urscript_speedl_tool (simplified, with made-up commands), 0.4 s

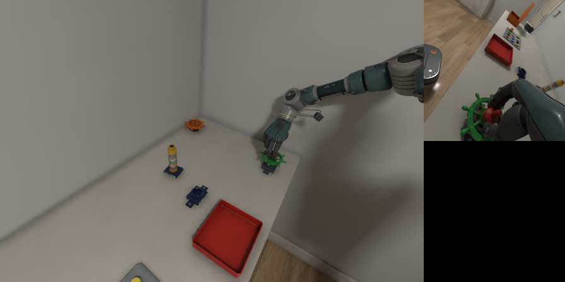R 288 483 591, 0 100 0, -64 0 -77, 25, tips 15 26 125, 24 65 126, 7 66 126, -10 40 66, -21 39 60. Base. Camera 567, 4 60 80, 100 -7 0

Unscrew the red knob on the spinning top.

speedl(in_tool([0.001, 0.000, 0.002, 0.00, -0.01, -1.65]), a=5)
rq_move(235)
set_thumb([0.002, 0.017, -0.006])
set_index([-0.002, -0.010, -0.002])
set_middle([0.000, -0.008, -0.004])
set_ring([0.000, 0.000, -0.011])
set_little([-0.001, 0.000, -0.009])
set_base([0.000, 0.000, 0.000])
